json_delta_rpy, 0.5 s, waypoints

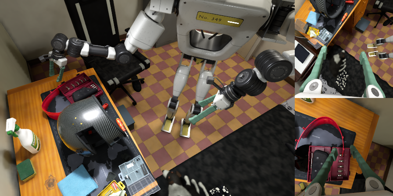R 429 -856 184, 27 -31 -91, -30 -93 22, 45. L 549 2 361, 7 -48 -88, -94 26 -22, 116. Camera 1027 -121 1022, -59 -13 -80, -28 96 4

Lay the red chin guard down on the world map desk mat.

{"right": {"position": {"x": -1.6, "y": 0.6, "z": 5.1}, "rotation": {"roll": 0.2, "pitch": 0.2, "yaw": 0.0}}, "left": {"position": {"x": 0.1, "y": -0.2, "z": -0.1}, "rotation": {"roll": -0.1, "pitch": 0.0, "yaw": -0.1}}}
